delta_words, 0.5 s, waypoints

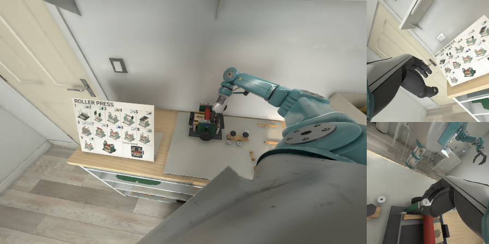R 174 465 445, 0 100 0, -62 0 -78, 17, tips 14 29 124, 23 60 125, 6 62 124. L -484 317 86, -9 88 46, 17 47 -86, 40, tips 15 -19 124, 24 -75 125, 6 -74 125. Base. Head -36 47. Camera 1502, 0 73 68, 100 0 0

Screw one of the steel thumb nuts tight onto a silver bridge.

R left 1 near 1 cw 22 close 17t504535485i497482492m498483492 L right 0 close 1t500500500i500500500m501500500 B500500500
